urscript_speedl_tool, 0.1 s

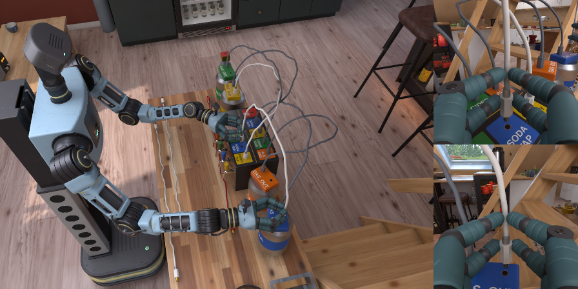R 169 921 492, 99 0 11, 11 -1 -99, 2, tips 19 -9 129, 19 9 129, -19 13 130, -19 -13 130. L 63 963 849, 83 2 -56, -56 -1 -83, 2, tips 18 10 129, 19 -8 129, -19 -12 130, -19 14 130. Base. Camera 1206, -2 77 64, 100 3 0

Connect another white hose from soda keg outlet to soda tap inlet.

speedl(in_tool([0.000, 0.000, 0.000, 0.00, 0.00, 0.00]), a=5) # right
rq_move(255) # right
set_thumb([0.000, 0.000, 0.000]) # right
set_index([0.000, 0.000, 0.000]) # right
set_middle([0.000, 0.000, 0.000]) # right
set_ring([0.000, 0.000, 0.000]) # right
speedl(in_tool([0.000, 0.000, 0.000, 0.00, 0.00, 0.00]), a=5) # left
rq_move(255) # left
set_thumb([0.000, 0.000, 0.000]) # left
set_index([0.000, 0.000, 0.000]) # left
set_middle([0.000, 0.000, 0.000]) # left
set_ring([0.000, 0.000, 0.000]) # left
set_base([0.000, 0.000, 0.00])
